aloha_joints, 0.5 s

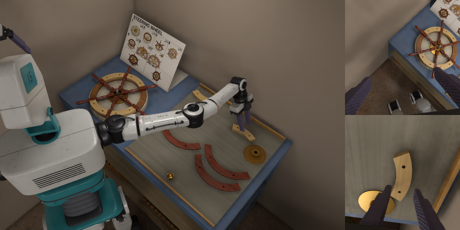R joints 86 104 -98 39 -102 84 -87, 11 -867 77, -34 -16 -93, 42 -91 0, 46. L joints 142 19 -85 66 -55 105 -131, 417 52 529, 27 -25 -93, -23 -95 19, 128. Torso joints 362. Base. Camera -639 -185 1311, 55 -24 -80, -39 -92 0
[2.478, 0.328, -1.478, 1.158, -0.956, 1.841, -2.284, 1.00, 1.493, 1.819, -1.705, 0.689, -1.786, 1.460, -1.524, 0.36, 0.362, 0.000, 0.000, 0.000]

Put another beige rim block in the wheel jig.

[2.478, 0.328, -1.478, 1.158, -0.956, 1.841, -2.284, 1.00, 1.537, 1.777, -1.963, 0.647, -1.618, 1.329, -1.506, 0.36, 0.362, 0.000, 0.000, 0.000]
